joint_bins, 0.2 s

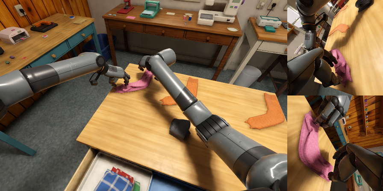R joints 41 15 -21 73 27 -54 -38, 763 -113 178, 48 -20 -86, 54 84 10, 45, tips 17 16 123, 26 78 124, 6 77 125, -13 40 66. L joints 73 45 -77 77 108 -40 -52, 680 54 162, 23 -3 -97, -12 99 -6, 42, tips 16 -18 123, 26 -76 124, 6 -76 124, -13 -40 67. Torso joints 591. Base. Head -7 49. Camera 128 -9 678, 65 -8 -75, -12 -99 0

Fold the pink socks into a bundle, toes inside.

124 131 130 140 129 121 129 122 128 128 128 128 128 128 128 128 128 128 128 128 128 127 128 126 128 127 127 120 128 129 128 128 126 128 128 127 128 128 128 128 128 128 128 128 128 128
